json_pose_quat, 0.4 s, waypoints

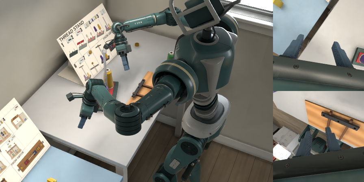R 433 -13 153, -53 38 -76, 33 -74 -59, 32. L 368 426 203, 30 17 -94, 51 -86 0, 67. Base. Camera -412 1210 1404, 39 -61 -69, -84 -55 1
{"right": {"position": [0.433, -0.013, 0.153], "rotation": [0.267, -0.906, -0.247, 0.218], "gripper": 0.032}, "left": {"position": [0.368, 0.426, 0.203], "rotation": [0.044, -0.950, -0.260, -0.168], "gripper": 0.067}, "base": [0.000, 0.000, 0.000]}

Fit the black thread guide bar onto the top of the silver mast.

{"right": {"position": [0.414, -0.030, 0.128], "rotation": [0.233, -0.860, -0.440, 0.114]}}
